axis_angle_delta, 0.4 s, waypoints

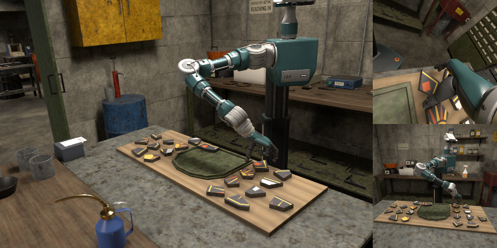R 371 -216 63, 0 0 -100, 6 100 0, 96, tips 15 -10 124, 24 103 125, 7 103 125, -10 40 66, -21 39 59. Base. Camera 1536 -539 636, -95 2 -32, 4 100 -6

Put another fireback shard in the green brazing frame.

position: 0.1 0.1 -1.3; rotation: -0.01 -0.77 0.64 0.3; gripper: 7.9; thumb: 0.0 1.2 0.0; index: 0.0 -1.1 0.0; middle: -0.1 -1.1 0.0; ring: 0.0 0.1 -0.1; little: 0.0 0.0 0.0
base: 0.0 0.1 0.0
